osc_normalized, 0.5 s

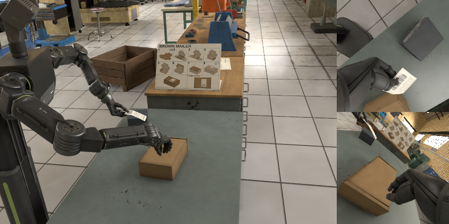R 592 -115 140, 6 15 -99, 40 90 16, 5, tips 13 31 105, 18 48 106, 3 48 105, -10 48 102, -23 50 92. L 414 273 158, 94 -11 -31, 31 -4 95, 0, tips 14 -36 104, 20 -44 105, 5 -42 105, -8 -34 48, -18 -34 43. Base. Camera 648 -1323 900, -1 90 -43, 100 -2 -6

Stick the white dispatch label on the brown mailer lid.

[0.008, 0.000, -0.003, 0.003, -0.003, -0.007, 0.88, 0.000, 0.000, 0.000, 0.000, 0.000, 0.000, 0.000, 0.000, 0.000, 0.000, 0.000, 0.000, 0.000, 0.000, 0.000, 0.366, -0.620, 0.006, 0.010, 0.057, -0.119, 1.00, -0.006, 0.001, 0.000, 0.000, 0.000, 0.000, 0.000, 0.000, 0.000, -0.006, -0.006, -0.005, -0.002, -0.006, -0.006, 0.000, 0.000, 0.000]
